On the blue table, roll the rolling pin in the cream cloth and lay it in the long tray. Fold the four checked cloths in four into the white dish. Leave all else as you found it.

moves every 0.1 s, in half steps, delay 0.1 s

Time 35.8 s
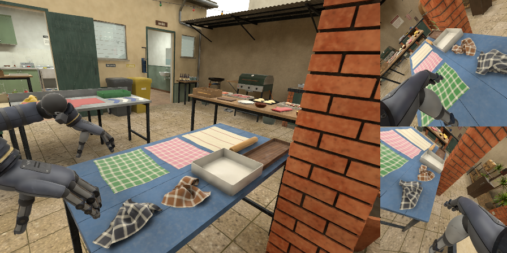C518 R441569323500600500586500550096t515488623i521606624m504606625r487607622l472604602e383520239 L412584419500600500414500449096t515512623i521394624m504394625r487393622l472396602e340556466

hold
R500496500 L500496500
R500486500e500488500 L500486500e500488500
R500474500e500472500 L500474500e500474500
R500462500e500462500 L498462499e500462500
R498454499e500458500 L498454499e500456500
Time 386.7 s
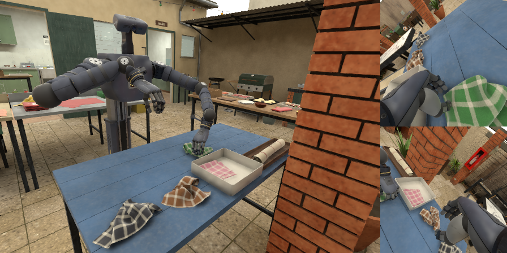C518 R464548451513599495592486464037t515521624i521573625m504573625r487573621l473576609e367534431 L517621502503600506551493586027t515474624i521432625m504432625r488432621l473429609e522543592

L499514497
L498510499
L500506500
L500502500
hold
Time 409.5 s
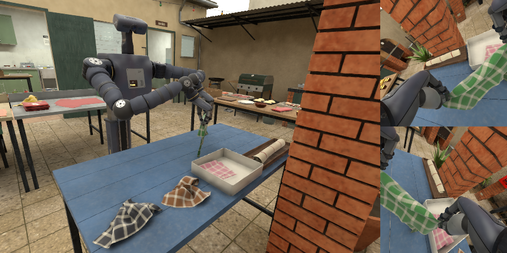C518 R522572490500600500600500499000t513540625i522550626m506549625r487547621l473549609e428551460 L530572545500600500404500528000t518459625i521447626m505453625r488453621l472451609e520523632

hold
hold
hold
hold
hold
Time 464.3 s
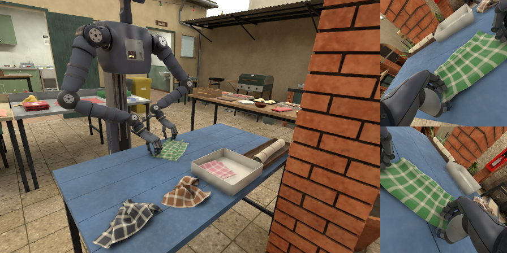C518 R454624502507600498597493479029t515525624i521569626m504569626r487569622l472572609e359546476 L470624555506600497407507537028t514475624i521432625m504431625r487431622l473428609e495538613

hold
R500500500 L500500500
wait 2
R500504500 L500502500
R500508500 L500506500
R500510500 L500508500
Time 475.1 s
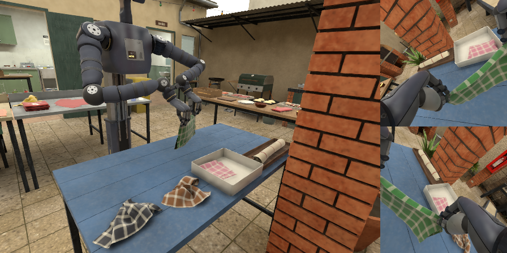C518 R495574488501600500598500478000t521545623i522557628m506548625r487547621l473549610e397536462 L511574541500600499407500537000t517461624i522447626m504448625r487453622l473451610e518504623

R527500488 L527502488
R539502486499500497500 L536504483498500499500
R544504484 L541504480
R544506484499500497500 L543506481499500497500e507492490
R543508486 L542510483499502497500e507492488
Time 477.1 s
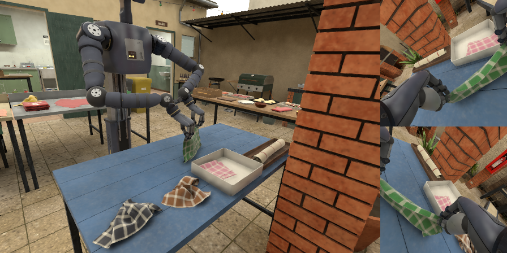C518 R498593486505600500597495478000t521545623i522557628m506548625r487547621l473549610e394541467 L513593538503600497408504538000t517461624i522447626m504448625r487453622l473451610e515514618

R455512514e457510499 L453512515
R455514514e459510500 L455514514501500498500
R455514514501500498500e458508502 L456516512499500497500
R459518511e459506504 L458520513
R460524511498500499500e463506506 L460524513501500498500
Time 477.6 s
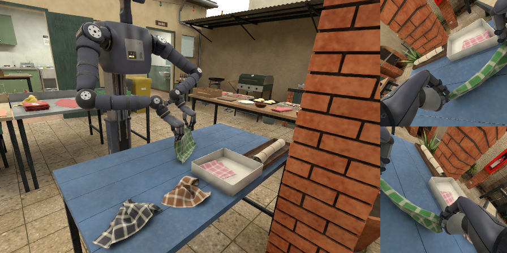C518 R485596490507600500597493478000t521545623i522557628m506548625r487547621l473549610e382543467 L501596541505600497408506538000t517461624i522447626m504448625r487453622l473451610e511519618

R460528511498500499500 L460526511501500498500
R462530512 L461530510
R464532509501500498500 L463532510e484524491
R464534509 L463532510499500497500e485522489
R463534510 L465532511
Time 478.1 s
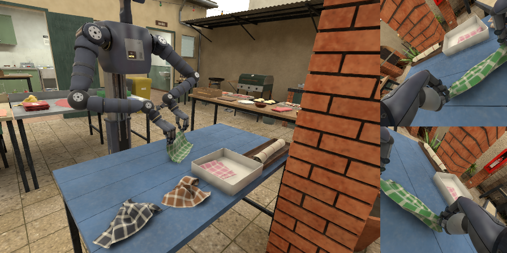C518 R475604493508600499597492478000t521545623i522557628m506548625r487547621l473549610e372545470 L490604545506600497408507538000t517461624i522447626m504448625r487453622l473451610e506526616

R463532510 L465532511
R465532511 L465534511
R467532510 L464534509
R466532509 L466532509
R463532510 L465530511
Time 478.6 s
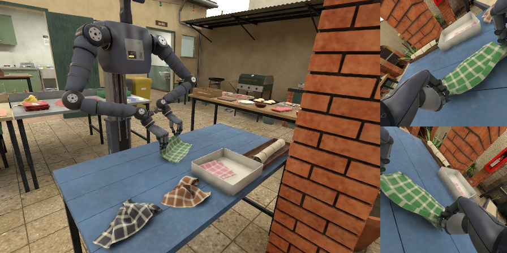C518 R465613496508600499597492478000t521545623i522557628m506548625r487547621l473549610e364546474 L480614547507600496408508538000t517461624i522447626m504448625r487453622l473451610e500533615

R463532510 L462530512e480520491
R463530510 L463528510e481520490
R468524508 L470524509e482518492
R475518507 L475518507
R485512505 L485512505
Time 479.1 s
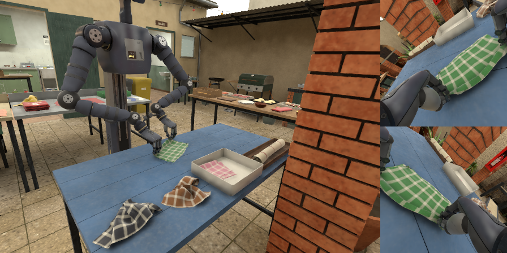C518 R456621498508600499597492478000t521545623i522557628m506548625r487547621l473549610e357547477 L471621550507600496408508537000t517461624i522447626m504448625r487453622l473451610e494538613

R492508503 L490508502
hold
hold
hold
R495506502498502499500e499500502 L497506501
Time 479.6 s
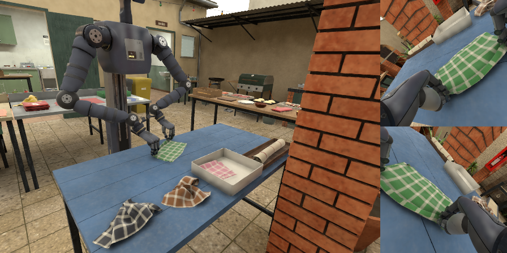C518 R454623499508600499597492478000t521545623i522557628m506548625r487547621l473549610e356547478 L469623551507600496408508538000t517461624i522447626m504448625r487453622l473451610e493539613

R492510503 L495510502
R492508503
L497502501
hold
hold
Li497524488
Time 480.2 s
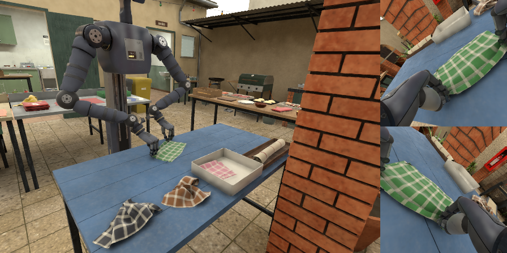C518 R453624499508600498597492477000t521546623i522557628m506548625r487547621l473549610e356547478 L468624551507600496408508538000t517461624i522447626m504448625r487453622l473451610e492540612

Rt498528484i497476489m499495496r500504501l499503500 Lt502469484i497518491m501508495r500496500l499497500
R500500500t496505495i499495497m499509499r500512501l498509501 Lt500491495i499501497m500495498r499486501l497486501
Rt494482501i499510498m499521501r499521501l499521500 Lt498512500i499485500m500484500r499475502l499480501
Rt494475502i499515499m499519501r500522501l500520500 Lt497519501i497484500m500487500r500483500l501480500
Rt495474502i499515499m499517501r501513499l501513499 Lt498521502i498483500m500485501r501492498l502489499
Rt498488500i500507499m500507500l501507499 Lt499510500i499492499m500493500r501496498l501494499
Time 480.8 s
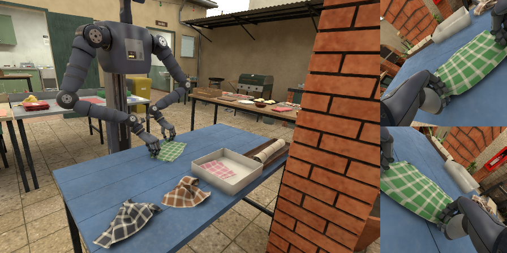C518 R453624499508600498597492477031t515524624i521571626m504569625r487571622l472572610e356547478 L468624551507600496408508538031t515476624i521431626m504431625r487431622l472428610e492540612

Rt500497500i500501499r500501499 Lt500502500i500497500
Rt500501500i500499500
Lr500499500
Rt500501500
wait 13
R500492500t500494500i500507500m500506500r500507500l500506500 L500494500t500506500i500494500m500494500r500494500l500494500
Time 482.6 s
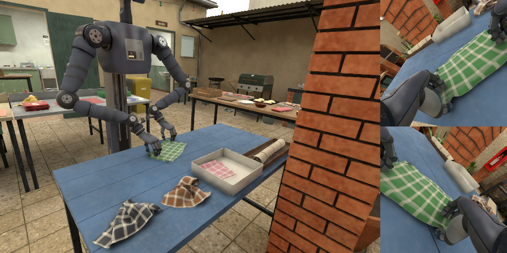C518 R453624499508600498597492477035t515521624i521572625m504572625r487572621l472575609e356547478 L468624551507600496408508538036t515479624i521428625m504428625r487428621l472426610e492540612

R500484500t500491500i500509500m500509500r500510500l500509500 L500484500t500509500i500491500m500491500r500490500l500491500
R500472500i500508500 L499472502
R497460501 L497462501502502501500l500496499
R497458501500504500500 L498458499502506501500
R497462503502508501500 L500460500499510502500l500499500e523480508
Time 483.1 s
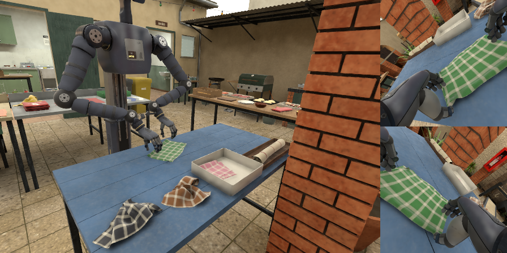C518 R452616500508600498597491476053t515513624i521581625m504581625r487582621l472584609e354545476 L468616551506600497408507540053t515487624i521419625m504419625r487418621l472416609e495537614

R498470504502514501500 L504466500497518501500e530474506
R498478504502518501500 L508474497499524502500
R500482506503520499500 L514478493499528502500
R499484508503522499500 L517480492499528502500
R501486509502522501500 L520482489499528502500
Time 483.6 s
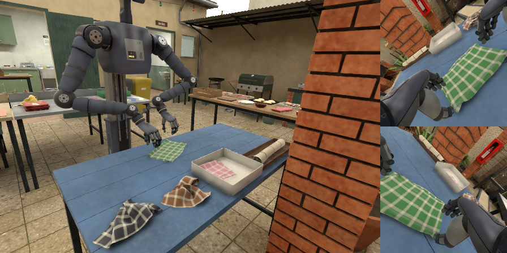C518 R452609501508600499591492460053t515513624i521581625m504581625r487582621l472584609e352547482 L471608550504600495419506559054t515488624i521419625m504419625r487418621l472416609e503529617

R501488509502520501500 L521484487499528502500
R500490511503520499500 L523484486499528502500
R502490512503520499500e504510528 L526486485499528502500e531458504
R502492512502520501500 L526490485499528502500e530458500
R502492510502522501500 L527490483499528502500
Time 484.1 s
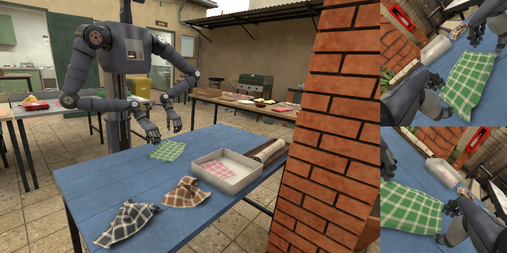C518 R452606504508600500582493443053t515513624i521581625m504581625r487582621l472584609e352550490 L477605546501600494438505578054t515488624i521419625m504419625r487418621l472416609e511519619

R502494512503522499500 L525492482499526502500
R501496513503520499500 L522494483499526502500
R501498513502520501500 L520496484499528502500
R503500512503520499500 L520498484499528502500
R503500512503522499500 L518500484500528504500
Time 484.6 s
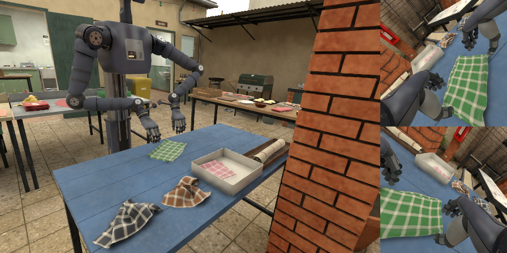C518 R453606508509600501567495426053t515513624i521581625m504581625r487582621l472584609e354552501 L484603541497600494463505593054t515488624i521419625m504419625r487418621l472416609e516510619

R502500512501522498500 L514500482500528504500
R503500512501522498500 L512500481499528502500e516476477
R503500512501522498500 L509500478499528502500
R505502515501522498500 L509502478500528504500
R505502515501522498500 L509502478500526504500
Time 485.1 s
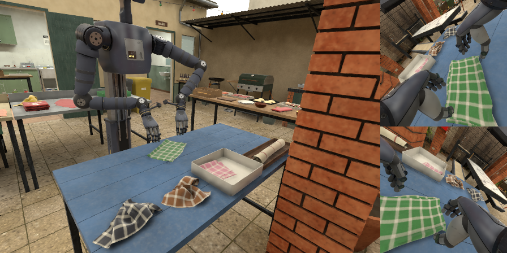C518 R454606511511599500551494414053t515513624i521581625m504581625r487582621l472584609e357554512 L486604536493600495487504599054t515488624i521419625m504419625r487418621l472416609e521504613

R505502515501524498500e518504534 L508502475501526503500
R506502516502524496500 L506504476501528503500
R508504517502522496500 L503506473500528504500
R506504516501522498500 L503506473500528504500
R506504516501522498500 L501508472501528503500
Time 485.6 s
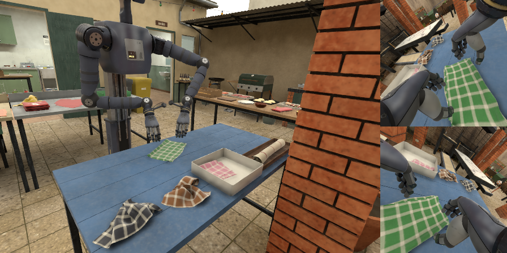C518 R456607516513599498529494404053t515513624i521581625m504581625r487582621l472584609e363554522 L487605528488599499516503599054t515488624i521419625m504419625r487418621l472416609e523500601

R507506518501522498500 L501508472501526503500
R509508519501522498500e530500517 L500510470499526502500
R509508519501522498500e534502501 L500512470498528504500
R509508519501522498500e536502498 L498512469500528504500
R509510519501522498500e535502500 L496514468501526503500
